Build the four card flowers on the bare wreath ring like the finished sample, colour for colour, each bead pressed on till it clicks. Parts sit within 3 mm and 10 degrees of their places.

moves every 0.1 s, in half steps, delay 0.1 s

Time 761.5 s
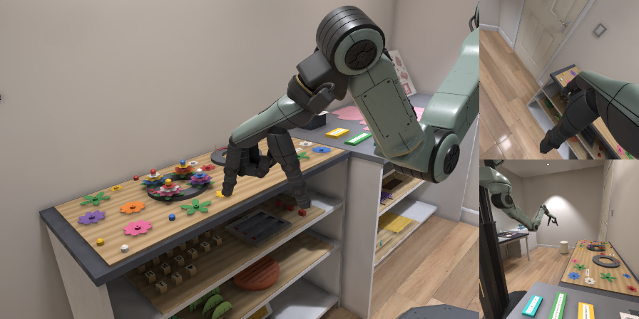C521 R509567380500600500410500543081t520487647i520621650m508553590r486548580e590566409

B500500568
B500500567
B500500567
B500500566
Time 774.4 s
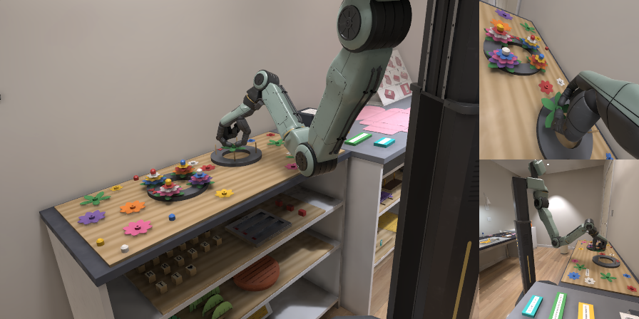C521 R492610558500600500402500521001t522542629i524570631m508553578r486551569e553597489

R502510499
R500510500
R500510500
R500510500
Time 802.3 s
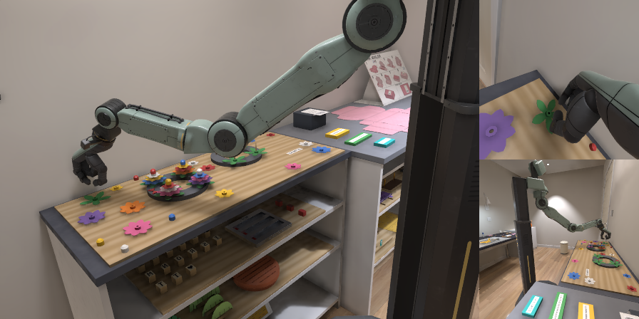C521 R383614501501600500412501547007t523538628i524575631m508552589r487548580e494569468

hold
R501500502500500500500
hold
hold
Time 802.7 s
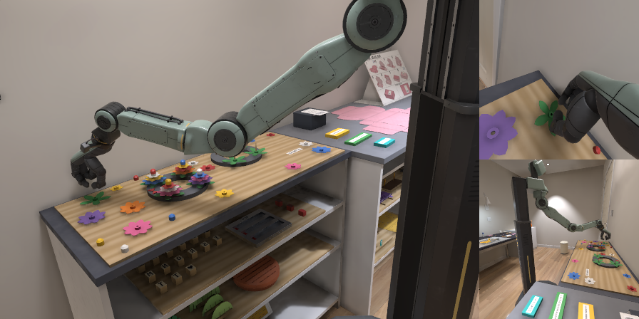C521 R382616500500600500411500546007t523538628i524575631m508552589r487548580e494569468

R500516500
R501532502
R501542502
R500540500
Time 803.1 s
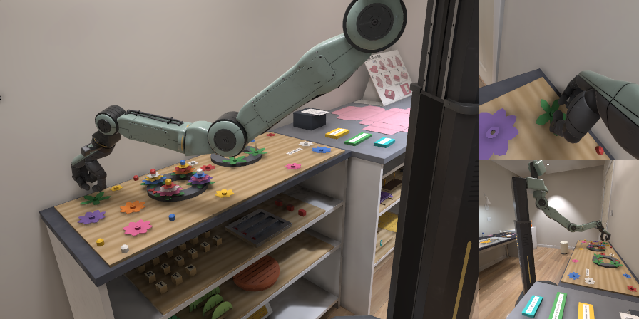C521 R382619500500600500411500546007t523538628i524575631m508552589r487548580e494569468

R500528500
R500514500
R500506500
hold
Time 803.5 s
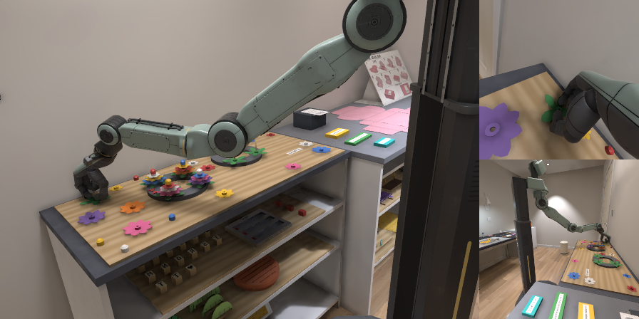C521 R382626500500600500411500546007t523538628i524575631m508552589r487548580e494569468

hold
Rt499501500i500498499
Rt500504500i501494499
Rt500504500i501495500
Ri500496500
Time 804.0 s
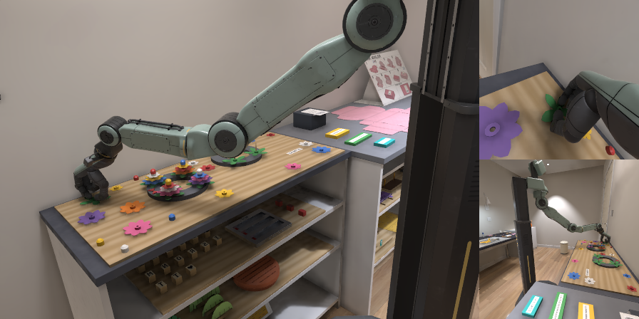C521 R382626500500600500411500546004t522539628i524573630m508552589r487548580e494569468

Rt500502500
Rt500500499i500498499
Rt500502498i501496498m500500497r500501497
Ri501495497m500500496r500500496
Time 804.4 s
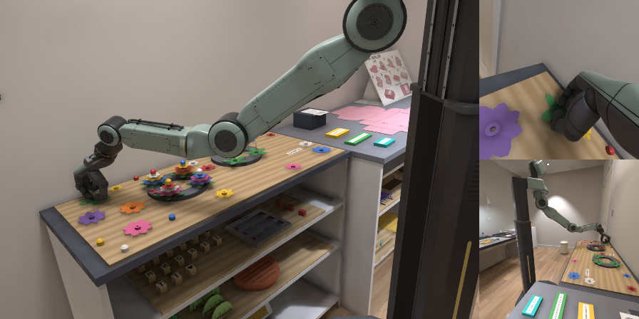C521 R382626500500600500411500546001t523541629i524570631m508552589r487548580e494569468

Rt500505498i501494497m500500496
Rm500500496r500500497
Ri501495498m500500496r500500497
Rm500500496r500500497
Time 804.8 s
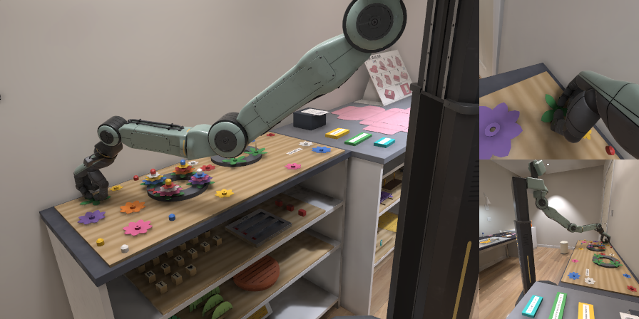C521 R382626500500600500411500546001t522540628i524569630m508552585r487548575e494569468

Rt501506498m500500496r500501497
R500498500m500500496r500501497
R500484500500502500500
R505464504500504500500m500501497r500501497
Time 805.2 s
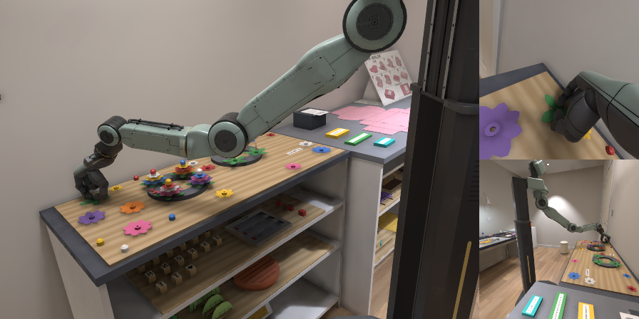C521 R382626500500600500411500546001t522541628i525569631m508552579r487549571e494569468

R519440516500506500500
R537426532500510500500
R559434549500514500500i501494497m500501499r500502499
R574456561499516498500
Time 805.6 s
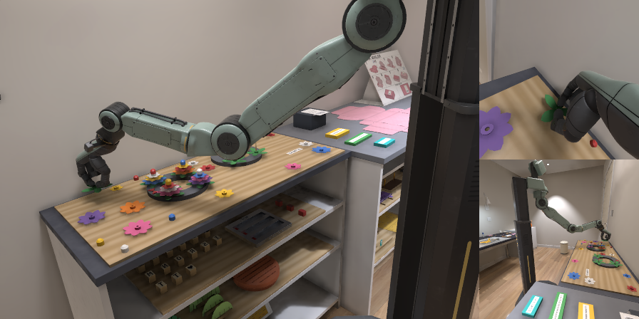C521 R386614503499600500414499551002t522541629i525569631m508553576r487550568e496572468

R580474569499516498500
R582484572500516497500
R586494574500518497500
R586498574499520498500
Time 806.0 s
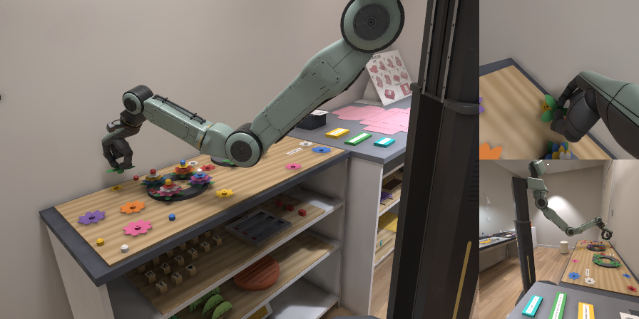C521 R403607518499600500421499561002t522541629i525569631m508554576r487552568e505579473

R586500574499520498500
R586500574500518497500
R586502571500518497500
R586502571500518497500
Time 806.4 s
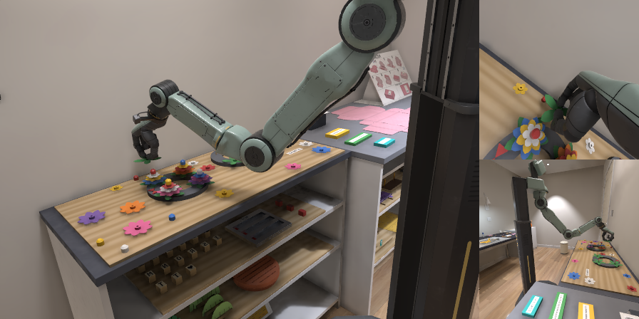C521 R422606534499600500430500571002t522541629i525569631m508554576r487552568e515585478

R585500573502520499500
R585500573500520500500
R585500573499518498500
R585502573500516497500
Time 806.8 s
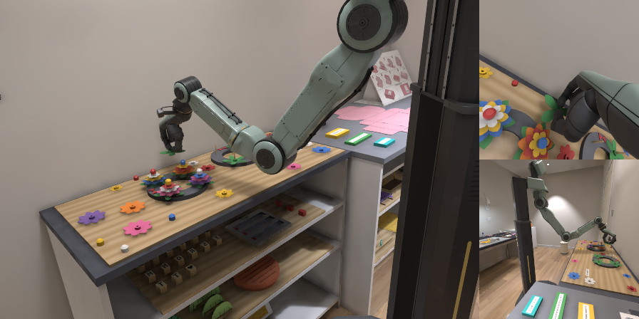C521 R438606548499600500440499580002t522541629i525569631m508554576r487552568e524589482

R584500571502516499500
R584500571500518500500
R582502569500516500500
R577508565500514497500
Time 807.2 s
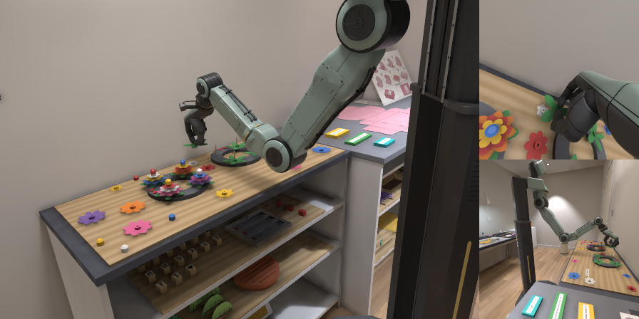C521 R457607564499600500451500587002t522541629i525569631m508554576r487552568e531591488

R560514551500510497500
R538516534502508499500
R519510516
hold
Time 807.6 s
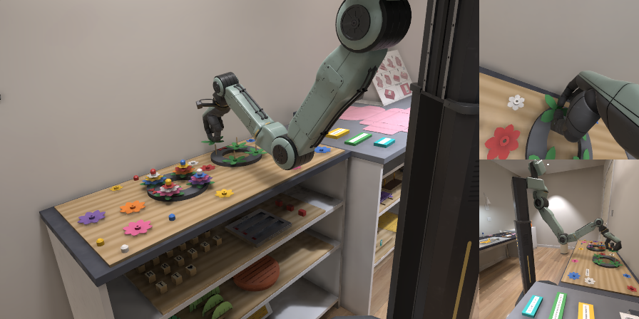C521 R473609577500600500460500591002t522541629i525569631m508554576r487552568e536591491

hold
R499500498
hold
R500504500500498500500
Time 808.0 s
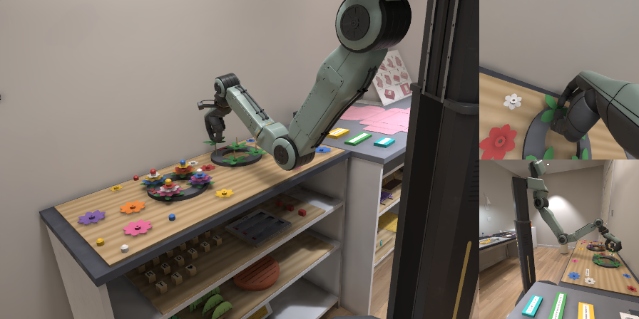C521 R473610578500600500460500592002t522541629i525569631m508554576r487552568e537591491

R500508500
R500510500
R500510500
R500510500
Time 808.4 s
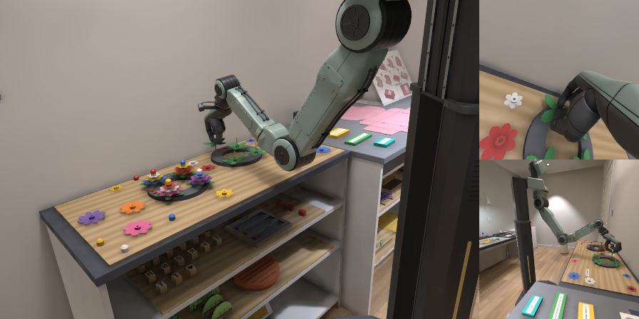C521 R473611578500600500459500591002t522541629i525569631m508554576r487552568e537592491

R500510500
R500510500
R499510498
R499510498
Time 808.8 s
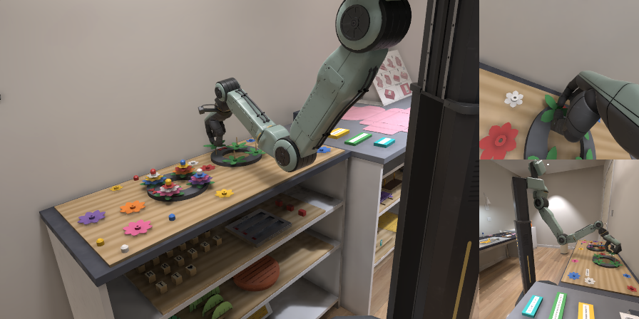C521 R473614578500600500459500591002t522541629i525569631m508554576r487552568e538592490

R500510500
R502512499
R502512499
R500510500
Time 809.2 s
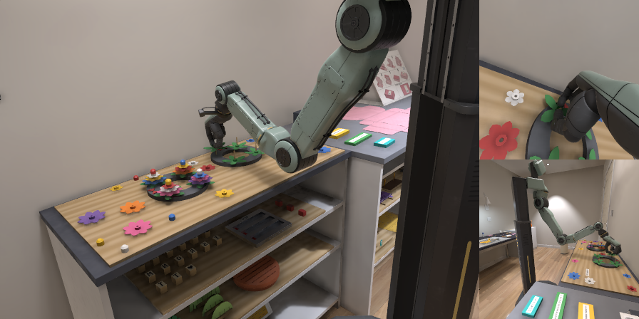C521 R473616578500600500459500591002t523541629i525569631m508554576r487552568e538593490

R500510500
R500510500
R500510500
R500510500
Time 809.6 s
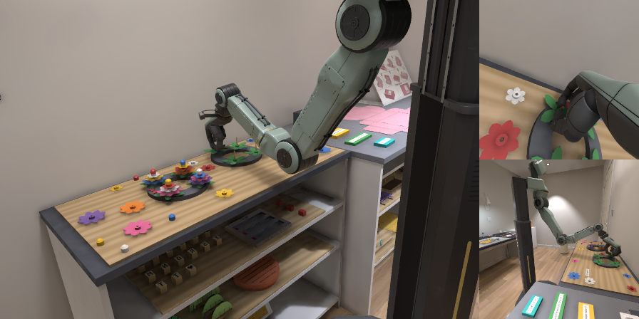C521 R473618578500600500459500591002t523541629i525569631m508554576r487552568e539593489

R500510500
R500510500
R500510500
R500510500
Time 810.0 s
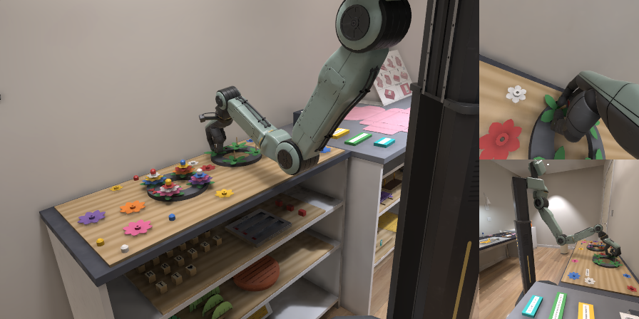C521 R473621578500600500459500591002t523541629i525569631m508554576r487552568e539594488

R499510498t501504498i501496498
Rt500501499i500499499
Rt500499500i500501500
hold
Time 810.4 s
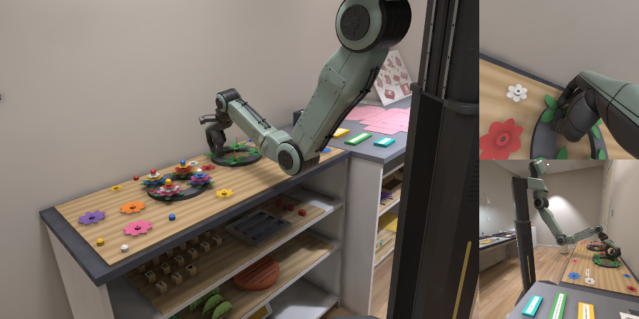C521 R473622578500600500459500591002t523541628i525570631m508554576r487552568e539594488

R502500499t500498500i500501500
Rt500496500i499505500m500499506r500498505
Rt500497500m500499507r500499506
Rt500499500m500500507r500499506
